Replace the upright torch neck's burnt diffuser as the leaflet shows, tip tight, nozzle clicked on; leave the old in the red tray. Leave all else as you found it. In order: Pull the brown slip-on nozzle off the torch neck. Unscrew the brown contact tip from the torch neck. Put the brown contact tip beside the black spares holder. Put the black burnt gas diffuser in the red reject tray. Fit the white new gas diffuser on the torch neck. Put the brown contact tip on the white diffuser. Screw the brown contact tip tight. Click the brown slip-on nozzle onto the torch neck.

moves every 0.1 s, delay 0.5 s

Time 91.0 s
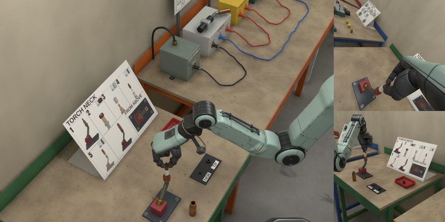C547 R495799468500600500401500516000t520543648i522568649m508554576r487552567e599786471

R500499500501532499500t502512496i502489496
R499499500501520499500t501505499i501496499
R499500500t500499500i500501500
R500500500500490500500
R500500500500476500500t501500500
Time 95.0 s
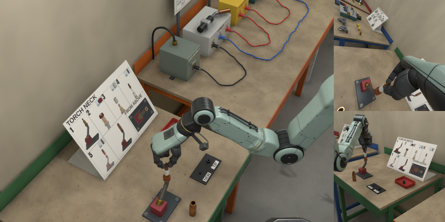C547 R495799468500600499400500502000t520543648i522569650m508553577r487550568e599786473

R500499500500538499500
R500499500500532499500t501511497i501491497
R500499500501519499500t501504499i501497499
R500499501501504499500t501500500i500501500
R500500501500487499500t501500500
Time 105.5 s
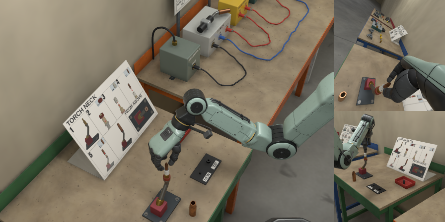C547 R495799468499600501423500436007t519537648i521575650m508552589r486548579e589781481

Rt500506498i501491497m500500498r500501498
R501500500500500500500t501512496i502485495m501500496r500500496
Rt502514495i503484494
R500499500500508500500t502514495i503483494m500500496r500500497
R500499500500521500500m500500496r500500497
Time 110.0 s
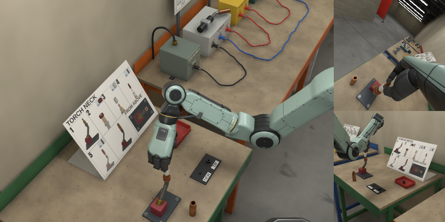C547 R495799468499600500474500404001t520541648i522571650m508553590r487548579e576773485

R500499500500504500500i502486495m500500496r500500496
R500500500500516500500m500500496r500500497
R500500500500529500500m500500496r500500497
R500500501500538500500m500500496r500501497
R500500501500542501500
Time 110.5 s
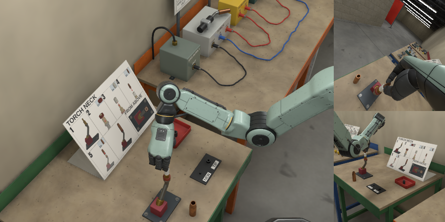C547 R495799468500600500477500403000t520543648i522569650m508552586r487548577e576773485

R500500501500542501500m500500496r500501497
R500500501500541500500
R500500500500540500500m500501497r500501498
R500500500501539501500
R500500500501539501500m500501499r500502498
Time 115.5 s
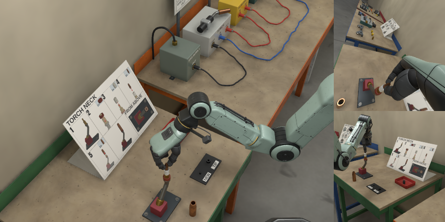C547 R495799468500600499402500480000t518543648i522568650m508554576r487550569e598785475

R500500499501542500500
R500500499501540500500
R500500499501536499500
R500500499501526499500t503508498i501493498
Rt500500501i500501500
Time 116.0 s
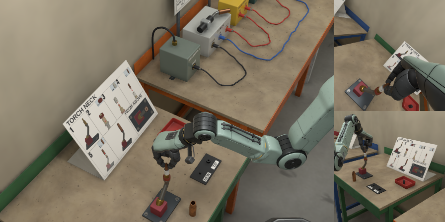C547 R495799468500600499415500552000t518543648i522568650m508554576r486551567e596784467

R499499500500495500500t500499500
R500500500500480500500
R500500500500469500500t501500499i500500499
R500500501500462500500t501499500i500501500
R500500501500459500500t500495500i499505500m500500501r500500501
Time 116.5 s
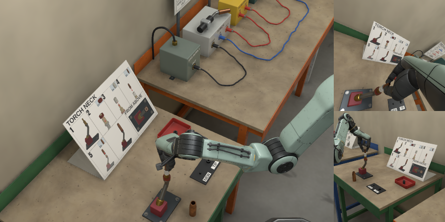C547 R495799468499600501460499592000t518542648i522568650m508554576r486551567e587779461

R500500500499459500500t501494500i499507500m500500502r500498506
R499499500499460501500t501496500i499505500m500499508r500499506
R500500500499461501500t501500500m500499505r500499507
R500500500499461500500m500499508r500499506
R500500501499461500500m500500506r500499505
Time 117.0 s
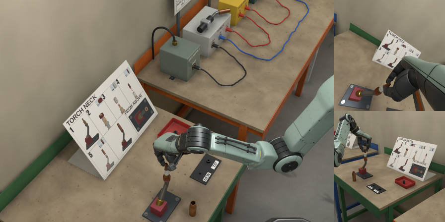C547 R495799468500600501421500561003t519540648i522570650m508554576r486551567e596784467

R499499501499461500500m500500506r500499503
R499499500499460500500
R499500500499459500500i500498500r500500501
R500500500499458500500t500504500i500495500
R500500500499457500500i500495500
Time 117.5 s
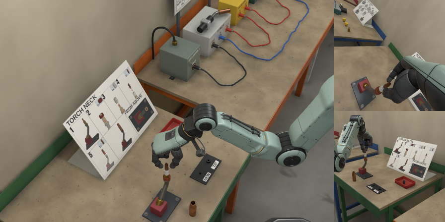C547 R495799468500600501401500490009t520536648i521576650m508552585r487549577e598785475

R500499500499459499500i501494500
R500499500500464499500t500503500i501494500
R500499500500475499500t500503500i501494500
R500499500499489499500t500503500i500499499
Ri501494498
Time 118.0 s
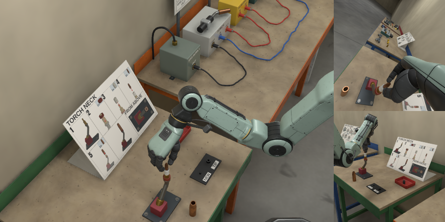C547 R495799468499600500437500423005t520538648i521573650m508552589r487549580e585779482

Rt500508497i501489496m500500497r500500497
Rt501513495i503483494m500500496r500500496
R500500500501509500500t501513495i503483494m500500496
R500500501501522500500t501513496m500500496r500500497
R501499501500533500500m500500496r500500497
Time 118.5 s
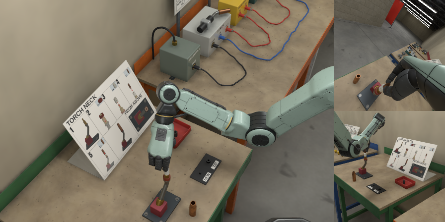C547 R495799467500600499478499403001t520541649i522569651m508552589r487549580e575773485

R501500501500540500500t502514496m500500496r500500497
R501500501500543501500m500500496r500501497
R501500501500542501500
R501500501500541500500m500500497r500501497
R501500501501540500500
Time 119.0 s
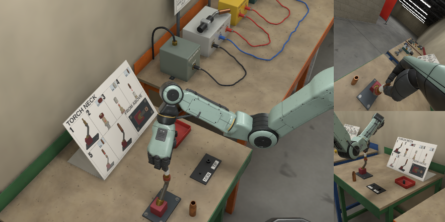C547 R495799467500600500456500410000t519542648i522567650m508553583r487549575e582777483

R501500501501540500500m500501498r500501497
R501500501501539500500
R501500500501539500500
R501500500501539500500
R501500500501539500500
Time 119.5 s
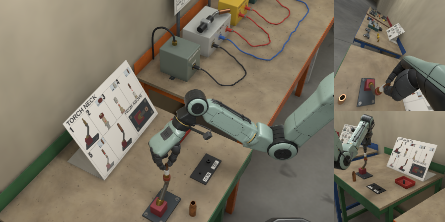C547 R495799468500600499405500468000t519542648i522568650m508553578r487550570e597785476

R501500500501541500500
R501500500501542499500
R500500500501539499500
R500500500501534499500t503513496i502486495m500500499r500501499
R501499500500522500500t502506498i501494498r500501500
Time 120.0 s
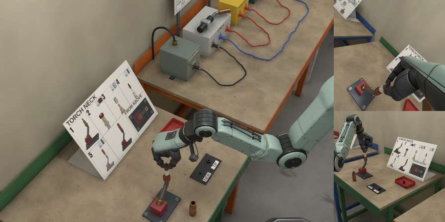C547 R495799468500600499409500541000t519542648i522567650m508554577r487551568e598785469

R500500500500508500500t501500500i500501500m500500501r500499500
R500500500500492499500t500499500m500500501r500499501
R500500500500477499500i500501500
R500500500500466500500t500499500i500501500
R500500500500460500500t500498500i500502500
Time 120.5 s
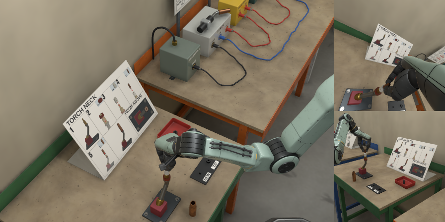C547 R495799468499600500458499591000t519542648i522567650m508554576r486551567e587779461

R500500500500459500500t500495500i499506500m500499502r500500501
R500499500499460501500i499507499m500498504r500498506
R500499500499460501500t501498500i499504499m500499504r500499506
R500500501499460501500t500501500m500500509r500499507
R499500501499460501500t500501500r500499506
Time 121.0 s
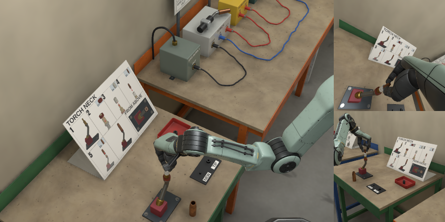C547 R495799468500600501429500571003t519540648i522570651m508554577r487551568e595784466

R499500500499461500500
R499499500499460500500m499500503
R499499500499460500500r500500501
R500500500499459500500t500502500
R500500500499457500500t500504500i500497500
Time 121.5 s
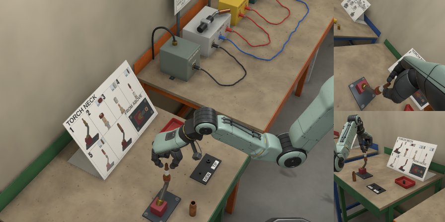C547 R495799468500600501400500502009t519536648i521576650m509552585r487549576e599786474

R499499500499457500500
R499499500499460500500t500504500
R500499500499465499500t500504500i500497500
R500499500499478499500
R500499500500492500500t500499500i500497500
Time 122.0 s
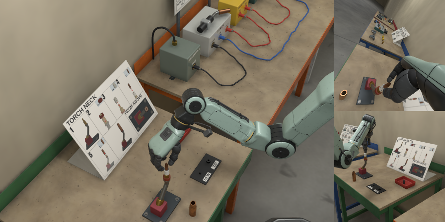C547 R495800468500600501427500432007t519537648i521576650m508552589r487548579e588780481

Ri500497501
Rt500501500i500500499
Rt501508498i501494498m500500498r500500499
R500500500500511500500t501516495i502487495m500500496r500500496
R500500500500525500500t502522492i503480492
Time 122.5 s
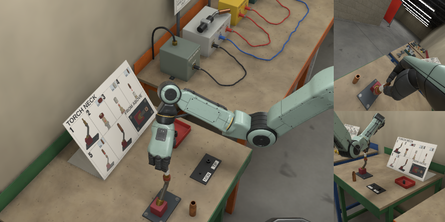C547 R495799468500600500477500403001t520542649i521571650m508552589r487548580e576773485

R500499500500536500500m500500496r500500496
R500499500500541500500t503521492m500500496r500500497
R500499501500542501500i503482493r500500497
R500499501500541501500t506521492m500500496r500501497
R500499501500540501500
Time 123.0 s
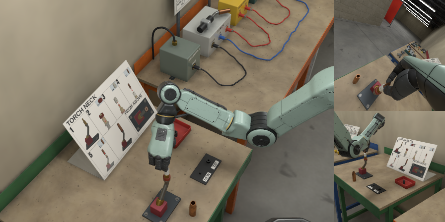C547 R495799468500600500466500406000t519543648i522569649m508552587r487548577e580776484

R500499501500539500500m500500496r500501497
R500499501501538500500
R500499501501538500500t508521493m500501497r500501497
R500499501501538500500
R501499501501538500500
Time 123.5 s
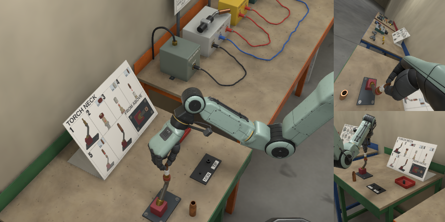C547 R495799468500600500410500457000t516544648i522568649m508553581r487549572e596784477

R501499500501537500500t511522492m500501499r500502499
R500500499500535500500
R500499498500530500500
R499499497501517500500
R498499497501505499500
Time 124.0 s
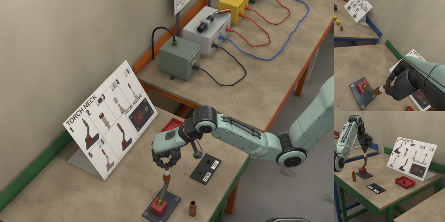C547 R495799468500600500404500528000t515544648i522567649m508554577r487550568e599785470

hold
hold
Rt511518494i502489496
Rt509511497i501497499m500497505
Rt505491503i501521505m499496527r500499502
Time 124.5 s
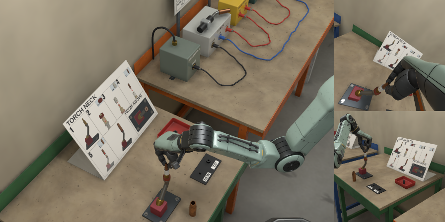C547 R496799469499600501430499571000t515546647i522566649m508555576r487552567e594783465

Rt505461504i503540504m498521560r500498506
R498500498499500500500t502452502i504544501m499562564r500496509
Rt500457497i506528498m501571540r500498509
Rt500475496i506518497r500499506
Ri504511498m502521500r500500503
Ri502508498
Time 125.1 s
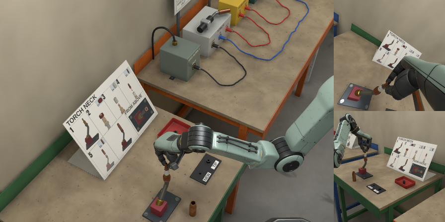C547 R495799468499600501430499571004t518540649i523579652m507549595r487551568e594783465

Rr500500501
hold
R500497500t500507501i500496500m500496500
R500491500t500510501i500492501m500492500
R500483499t500512500i500490500m500489500
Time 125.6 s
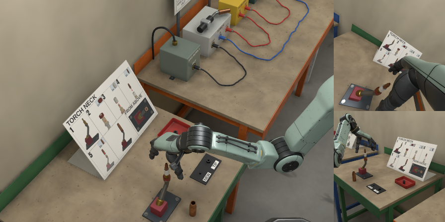C547 R495799468499600500430500571115t519488648i530622650m508624650r487548579e594783465

R501476496501499500500t500511500i500490500m500489500
R503477490501495499500t500511500i500490500m500490500
R506484482502491499500t500510500i500490500m500490500
R510491478503487500500t500511500i500490500m500490500
R513498478504484500500t500511500i500490500m500489500
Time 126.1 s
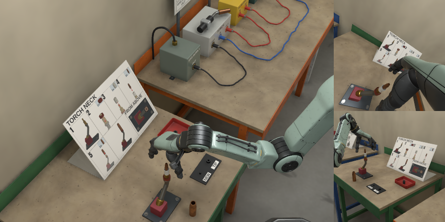C547 R495797468499600500430500571104t520496649i531618650m508620650r487548580e592782465

R515503481504483500500t500510500i500489500m500489500
R517507484504483500500t500510500i500489500m500489500
R518511487504483499500t500509500i500489500m500489500
R518514490504483499500t500507500i500495500m500495500
R517516493504482500500t500502500i500495500m500495500
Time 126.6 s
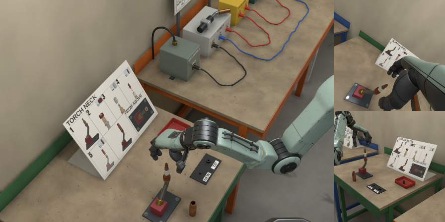C547 R498788460499600504419497559070t520513649i531601650m508603650r487548580e594783462

R516518495504482500500t500498500i500499500m500499500
R515520497504483500500t500504499i500496499m500496499r500500499
R513521498504483500500t500501500i500499500m500499500r500501500
R512521499504483500500t500504500i500498500m500498500r500500499
R510522500504483500500t501511498i499494499m500495499r500500497
